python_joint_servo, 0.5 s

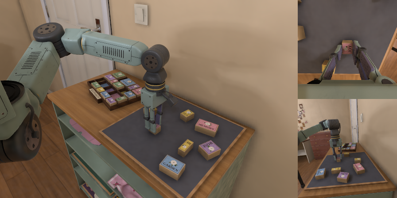R joints -37 108 85 121 72 85 20, 590 -175 45, 0 0 -100, -97 24 0, 29. Torso joints 577. Base. Camera 107 -429 494, 73 42 -53, 50 -87 0
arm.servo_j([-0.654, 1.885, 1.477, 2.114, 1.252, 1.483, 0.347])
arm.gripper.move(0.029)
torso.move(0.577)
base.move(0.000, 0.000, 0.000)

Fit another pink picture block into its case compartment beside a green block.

arm.servo_j([-0.723, 1.922, 1.375, 2.074, 1.170, 1.568, 0.446])
arm.gripper.move(0.019)
